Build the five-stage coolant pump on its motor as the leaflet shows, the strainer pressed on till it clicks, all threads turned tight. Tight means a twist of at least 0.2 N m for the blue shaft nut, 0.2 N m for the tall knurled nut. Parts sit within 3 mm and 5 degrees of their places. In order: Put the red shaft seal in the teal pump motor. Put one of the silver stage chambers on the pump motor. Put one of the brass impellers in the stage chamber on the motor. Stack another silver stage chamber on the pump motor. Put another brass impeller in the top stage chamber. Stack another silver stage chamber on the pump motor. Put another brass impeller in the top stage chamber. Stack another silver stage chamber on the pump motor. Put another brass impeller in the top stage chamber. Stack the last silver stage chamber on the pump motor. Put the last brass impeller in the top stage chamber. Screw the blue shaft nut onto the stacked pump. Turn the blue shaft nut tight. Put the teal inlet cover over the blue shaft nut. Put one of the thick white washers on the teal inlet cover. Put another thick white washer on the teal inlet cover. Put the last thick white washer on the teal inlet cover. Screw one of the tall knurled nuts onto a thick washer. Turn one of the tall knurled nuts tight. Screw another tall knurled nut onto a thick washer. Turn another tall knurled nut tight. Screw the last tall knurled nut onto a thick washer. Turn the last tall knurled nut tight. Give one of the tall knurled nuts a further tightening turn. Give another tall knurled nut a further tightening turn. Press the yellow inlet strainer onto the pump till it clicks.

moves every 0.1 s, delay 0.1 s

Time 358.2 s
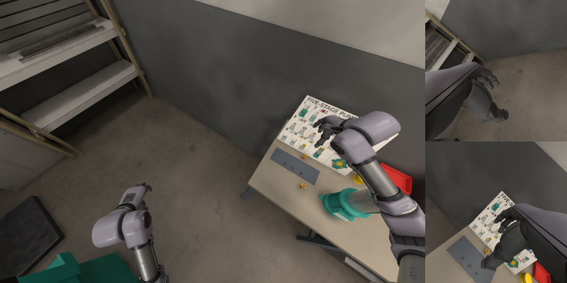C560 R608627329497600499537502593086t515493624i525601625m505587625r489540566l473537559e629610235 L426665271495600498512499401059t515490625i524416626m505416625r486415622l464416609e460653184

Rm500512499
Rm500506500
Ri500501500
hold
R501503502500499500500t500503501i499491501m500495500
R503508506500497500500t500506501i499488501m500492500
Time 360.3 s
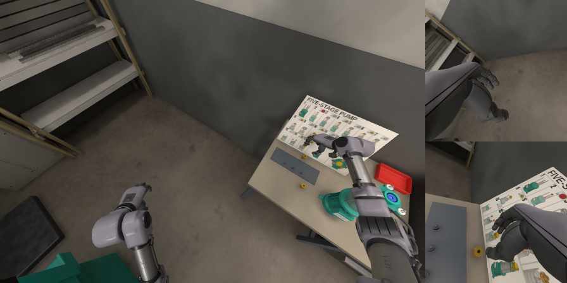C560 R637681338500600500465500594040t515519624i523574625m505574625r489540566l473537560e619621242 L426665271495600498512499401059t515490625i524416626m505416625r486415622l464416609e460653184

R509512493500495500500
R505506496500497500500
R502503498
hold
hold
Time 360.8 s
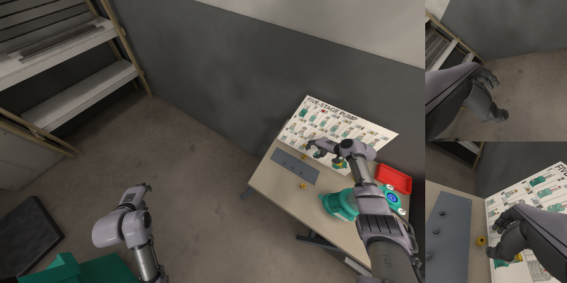C560 R640685336499600500461500592040t515519624i523574625m505574625r489540566l473537560e619620243 L426665271495600498512499401059t515490625i524416626m505416625r486415622l464416609e460653184

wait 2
R497505499500500499500
R495511498
R493516496
R493519496
R495518498
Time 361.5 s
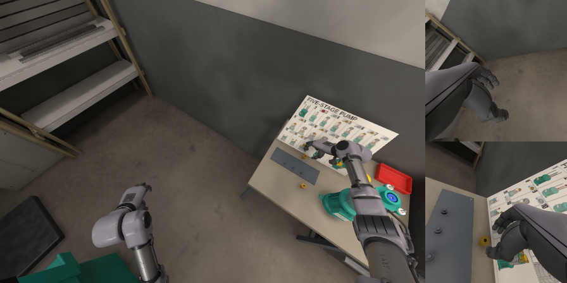C560 R638688335500600500461500592040t515519624i523574625m505574625r489540566l473537560e617622242 L426665271495600498512499401059t515490625i524416626m505416625r486415622l464416609e460653184

R497515500t500502500i500499500m500498500
R499512500t500505500i500495500m500495500
R500510499t500508500i499492500m500492500
Rt500510500i499490500m500490500
Rt500506500i500495500m500495500
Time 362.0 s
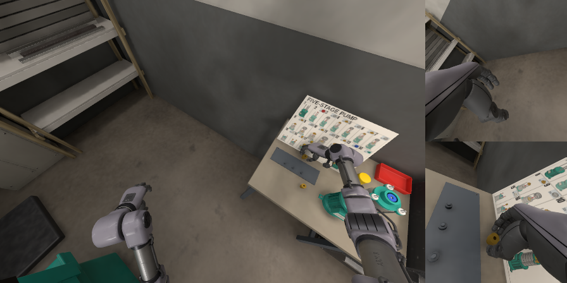C560 R637696334500600500461500592027t515525624i522568625m505568625r489540566l473537560e614625244 L426665271495600498512499401059t515490625i524416626m505416625r486415622l464416609e460653184

R500500501t500504500i500495500m500495500
Rt500503499i500499500m500498499l500500499
Rt501509497i500496499m500495498r500500498l500500498
Rt501516495i499493498m500493497r500500497l500500497
Rt501516495m500492497r500500497
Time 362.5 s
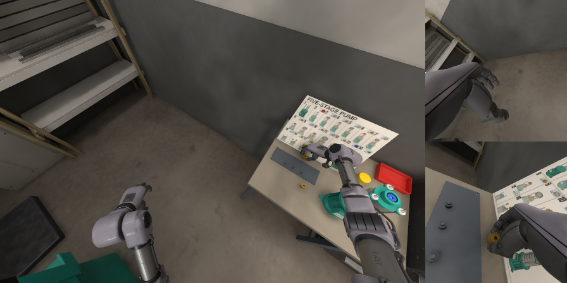C560 R637697335500600500461500592019t515529624i522564625m505563625r489540566l473537559e613625244 L426665271495600498512499401059t515490625i524416626m505416625r486415622l464416609e460653184

Rt501516495i499491497m500491496r500500497l500500498
Rr500500497l500500498
Rr500500497l500500498
R500498500r500500497l500500498
R500492500
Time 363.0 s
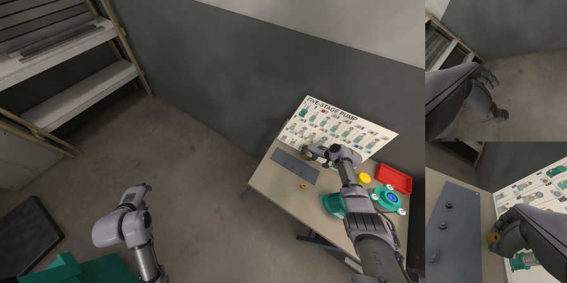C560 R637697335500600500461500592017t515530624i522563625m505563625r489540561l473537555e613625244 L426665271495600498512499401059t515490625i524416626m505416625r486415622l464416609e460653184

R500485501m500492497r500501497l500501498
R499479502
R497475504
R494470508r500501499l500501498
R491464512
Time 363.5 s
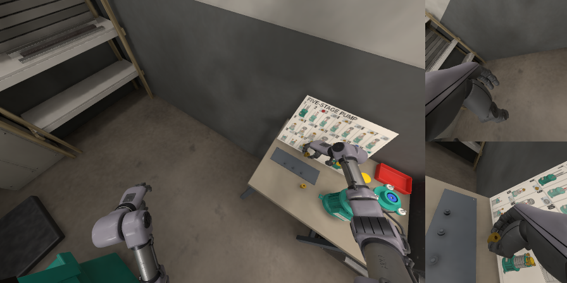C560 R636687336501600500461500592017t515530624i522563625m505563625r488541557l473538553e618623241 L426665271495600498512499401059t515490625i524416626m505416625r486415622l464416609e460653184

R489458516
R487453518
R486450519
R486449519
R486450519
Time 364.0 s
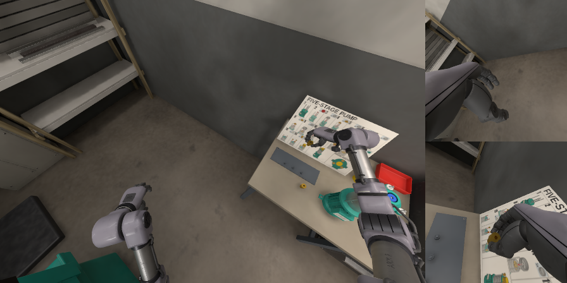C560 R629663345501600500461500592017t515530624i522563625m505563625r488542556l472539551e619618246 L426665271495600498512499401059t515490625i524416626m505416625r486415622l464416609e460653184

R486448519
R486451518
R486450519
R487454518
R488458516
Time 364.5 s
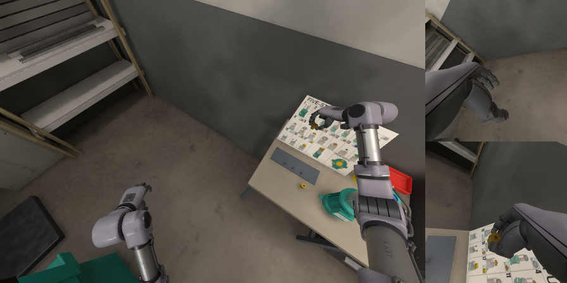C560 R622637354500600500461500592017t515530624i522563625m505563625r488542556l472539551e614612260 L426665271495600498512499401059t515490625i524416626m505416625r486415622l464416609e460653184

R490465513
R493473510
R495481507
R497487505
R498494502
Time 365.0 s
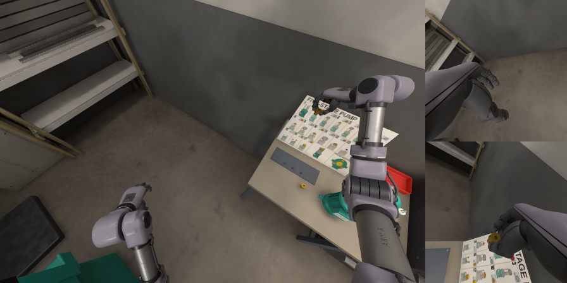C560 R618622360500600500461500592017t515530624i522563625m505563625r488542556l472539551e609608269 L426665271495600498512499401059t515490625i524416626m505416625r486415622l464416609e460653184

hold
hold
R500500500
B499500499
B492499494
R500500500500501500500 B480497484
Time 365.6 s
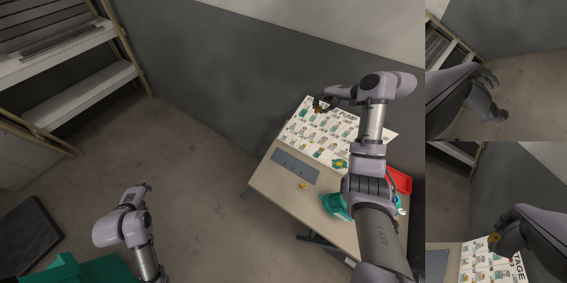C560 R618620360500600500461500592017t515530624i522563625m505563625r488542556l472539551e609608268 L426665271495600498512499401059t515490625i524416626m505416625r486415622l464416609e460653183

B465495473
B452494464
B443493458
B439493454
B438493453
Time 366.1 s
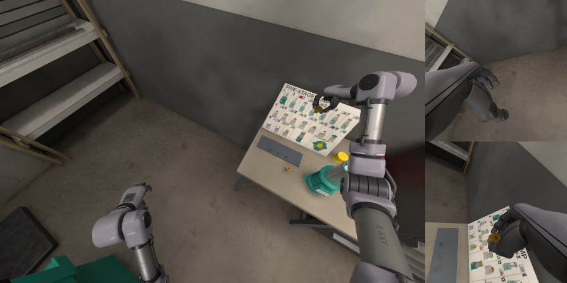C561 R623620355500600500463500593017t515530624i522563625m505563625r488542556l472539551e612607264 L431664268495600498510498401059t515490625i524416626m505416625r486415622l464416609e463652180

B444494458
B452495465
B464496473
B478497482
hold
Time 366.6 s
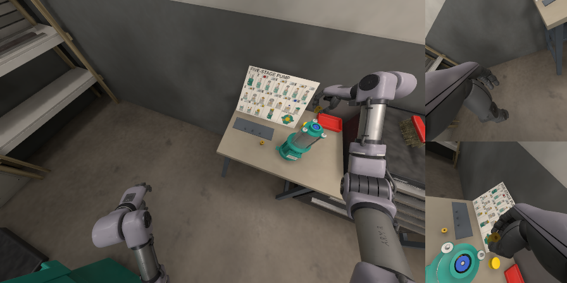C562 R624620351500600500462500593017t515530624i522563625m505563625r488542556l472539551e614607260 L432664264495600498511498401059t515490625i524416626m505416625r486415622l464416609e465652176

hold
hold
hold
hold
hold
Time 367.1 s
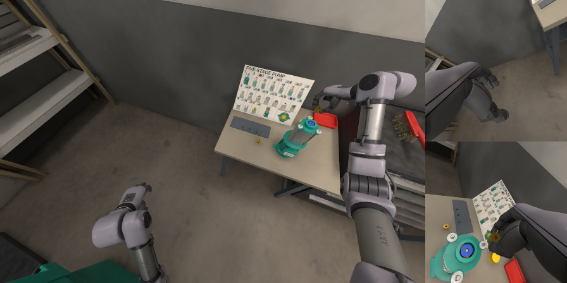C560 R620619361500600500462500592017t515530624i522563625m505563625r488542556l472539551e610606271 L429663273495600498512499401059t515490625i524416626m505416625r486415622l464416609e462651185

hold
R500503500
R501507499t503516495r500501499l500501500
R500508499
R500505499
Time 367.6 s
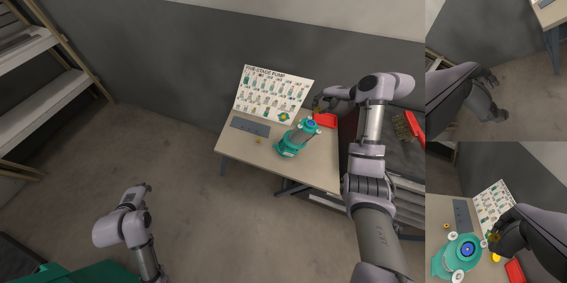C560 R620620361500600500462500592017t515530624i522563625m505563625r488543556l472540551e610607270 L429663273495600498512499401059t515490625i524416626m505416625r486415622l464416609e462651185

R500502500
hold
R500500500
Rt501516495
hold
hold
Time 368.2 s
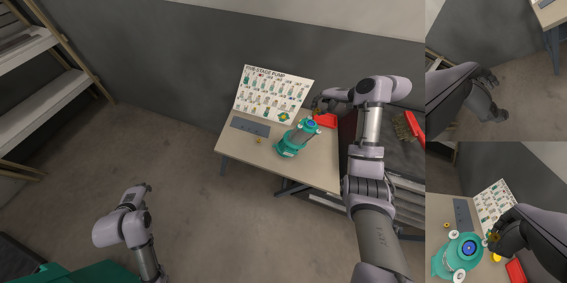C560 R620621361500600500462500592017t516530624i522563625m505563625r488543555l472540551e611607270 L429663273495600498512499401059t515490625i524416626m505416625r486415622l464416609e462651185

hold
R500501500500499501500
R500503500
R500505500501500501500
R499506501
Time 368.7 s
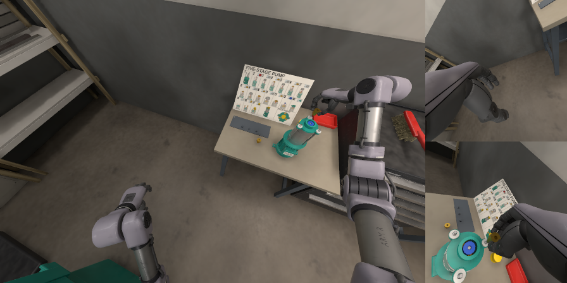C560 R620622361499600500461500592017t516530624i522563625m505563625r488543555l472540551e611607269 L429663273495600498512499401059t515490625i524416626m505416625r486415622l464416609e462651185

R499505501
R499505501
R500505500
R500505500t500515495
R500505500
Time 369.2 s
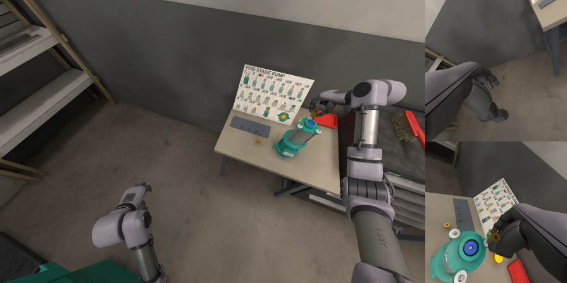C560 R620625362499600501461499592017t516530624i522563625m505563625r488543555l472540551e611608268 L429663273495600498512499401059t515490625i524416626m505416625r486415622l464416609e462651185

R500505500
R500504500
hold
hold
R501500500500524500500t502520494i499489496m500490496r500500501
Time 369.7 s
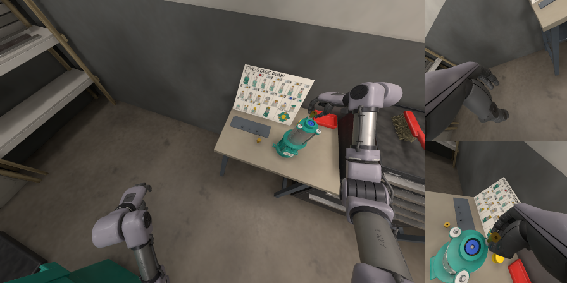C560 R620627362499600501461499592017t515530624i522563625m505563625r488543555l472540551e611609268 L429663273495600498512499401059t515490625i524416626m505416625r486415622l464416609e462651185

R500500500500548500500t504532487i499483494m500484493
R500500500500558500500t505537482i498480492m500482491
R501500501500560500500t505536483m500481491
R501500501500560500500t505534484m500482491
R501500501500561499500t504532486i499482493m500484493
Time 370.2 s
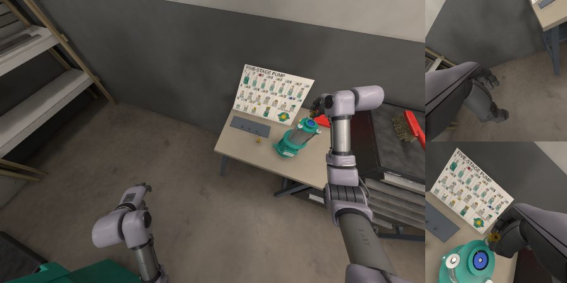C560 R620627362499600502547499589016t515531624i522562625m505562625r488543556l472540551e595620271 L429663273494600498512499401059t515490625i524416626m505416625r486415622l464416609e462651185

R501500501499559499500t504529488i499484494m500486494r500500499
R501500501499560499500t503526490i499486495m500488495
R501500501499558499500t503522492i499488496m500489496
R501500500499553499500t502517495i499491497m500492497
R501500500499541499500t501508498i500496499m500496499
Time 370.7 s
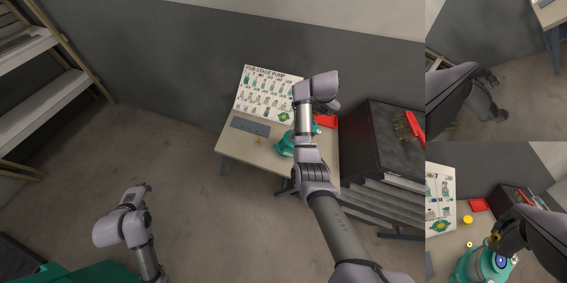C560 R620627362500600502599500512017t514530624i522562625m505562625r488543555l472540551e578611285 L429663273494600498512499401059t515490625i524416626m505416625r486415622l464416609e462651185

R501500500499523499500t500501500i500501500m500500499
R500500499499495500500t501500500m500501500
R500501500499469501500i500501500
R500501499500453501500t501500500i500501500m500501500
R500501499500447501500t500499500i500502500m500502500
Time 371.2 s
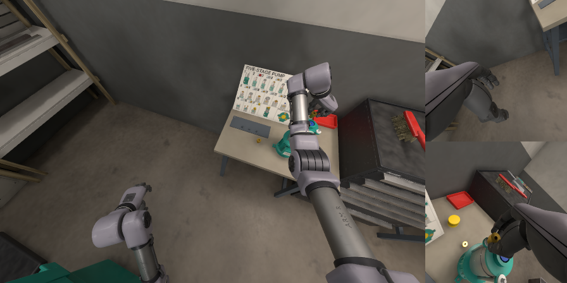C560 R620627362500600500600500503021t515528625i522564625m505564626r488543555l472540551e577610285 L429663273495600498512499401059t515490625i524416626m505416625r486415622l464416609e462651185

R500500499500443500500t499495499i500505500m500505499r500499502l500499502
R500500500500441500500i500504500m500504500r500498506l500499504
R500499500500442501500t500498500i500502500r500497507l501498505
R500499499500442501500r500498506l500498505
R500499499501441501500r500499504l500499504
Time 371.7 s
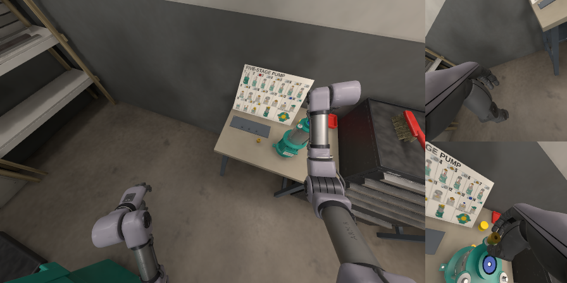C560 R620627362500600499550500587030t515524624i522568625m505569625r489540562l473538556e598619270 L429663273495600498512499401059t515490625i524416626m505416625r486415622l464416609e462651185

R499499499501442501500t500501500r500500503
R500499500500443501500
R501499500500442502500l500500501
R501498500501447502500t500503500i500498500m500497500r500500501
R500498500501456502500t500505500i500496500m500495500
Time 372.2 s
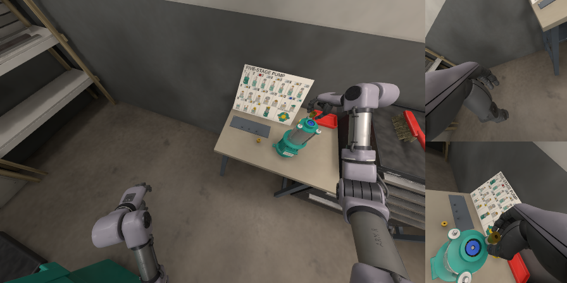C560 R620628362500600499450501586029t515525624i522568625m505569625r489540566l473538559e609605272 L429663273495600498512499401059t515490625i524416626m505416625r486415622l464416609e462651185

R500499500500465501500i500496500m500495500
R500500500500468500500t500504500i500501500m500498500
R500499500500477500500t500501500i500499500
R499499499500487500500t502517494i499491497m500491496r500500498l500500498
R500501500500504499500t503532487i499483495m500484493r500500497
